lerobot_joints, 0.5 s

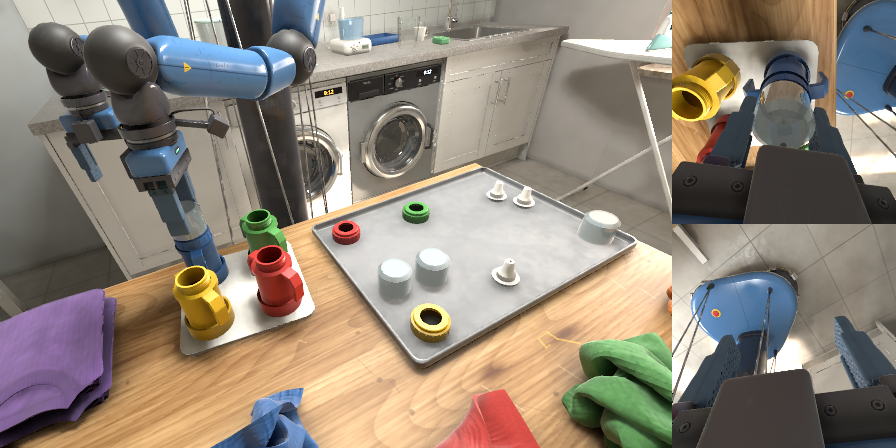R joints 9 -21 133 0 -112 -9, 289 -250 145, 0 0 -100, 0 -100 0, 94. L joints -35 22 84 0 -106 -52, 480 -64 143, 1 0 -100, -100 -6 -1, 53. Torso joints 772. Base. Camera 928 167 423, -81 1 -58, 7 100 -7
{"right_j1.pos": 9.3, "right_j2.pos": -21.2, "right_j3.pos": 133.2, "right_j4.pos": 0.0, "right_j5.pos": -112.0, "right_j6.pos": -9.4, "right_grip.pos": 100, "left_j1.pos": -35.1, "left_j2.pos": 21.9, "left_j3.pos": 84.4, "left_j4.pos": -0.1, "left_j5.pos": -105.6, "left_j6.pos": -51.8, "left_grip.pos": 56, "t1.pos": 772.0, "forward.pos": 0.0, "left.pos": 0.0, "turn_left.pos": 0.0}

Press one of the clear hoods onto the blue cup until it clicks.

{"right_j1.pos": 9.4, "right_j2.pos": -20.7, "right_j3.pos": 132.7, "right_j4.pos": 0.0, "right_j5.pos": -112.2, "right_j6.pos": -9.4, "right_grip.pos": 100, "left_j1.pos": -34.9, "left_j2.pos": 21.5, "left_j3.pos": 81.6, "left_j4.pos": 0.1, "left_j5.pos": -102.9, "left_j6.pos": -51.9, "left_grip.pos": 46, "t1.pos": 771.7, "forward.pos": 0.0, "left.pos": 0.1, "turn_left.pos": 0.0}
